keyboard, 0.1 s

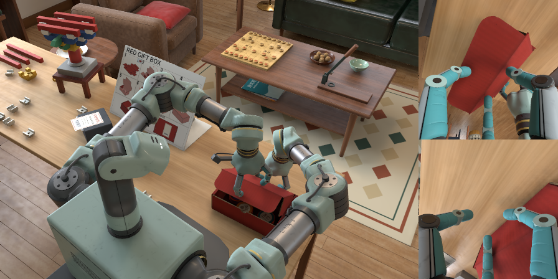R 222 1011 927, -3 96 26, -50 21 -84, 60, tips 0 -38 139, 33 19 140, -33 18 140. L 117 888 799, 8 99 12, -46 -7 89, 72, tips 0 44 147, 38 -22 146, -38 -23 147. Base. Camera 1806, 0 67 74, 100 0 0

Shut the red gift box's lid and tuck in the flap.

L> a1 f4 w1 i2 l2
